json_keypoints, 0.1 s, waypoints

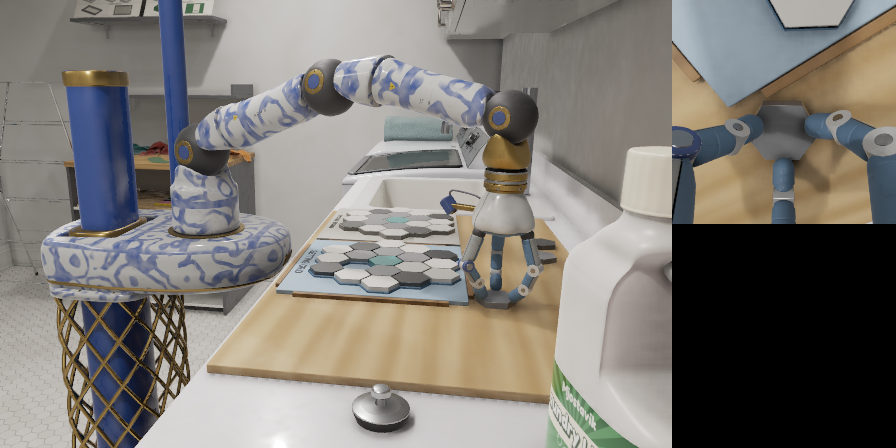R 631 -282 35, 0 0 -100, 88 47 0, 37, tips 0 -26 146, 24 13 146, -23 13 146. Base. Camera 522 -1098 328, -16 96 -24, 99 16 0
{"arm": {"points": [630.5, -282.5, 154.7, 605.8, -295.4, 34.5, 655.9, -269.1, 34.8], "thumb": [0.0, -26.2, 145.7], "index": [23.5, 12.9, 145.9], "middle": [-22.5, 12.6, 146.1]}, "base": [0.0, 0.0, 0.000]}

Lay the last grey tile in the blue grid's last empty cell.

{"arm": {"points": [630.8, -282.7, 159.5, 612.7, -292.1, 39.4, 649.7, -272.6, 39.6], "thumb": [0.0, -15.2, 141.7], "index": [6.5, 3.9, 137.9], "middle": [-5.6, 3.5, 138.1]}, "base": [-0.1, 0.5, 0.000]}
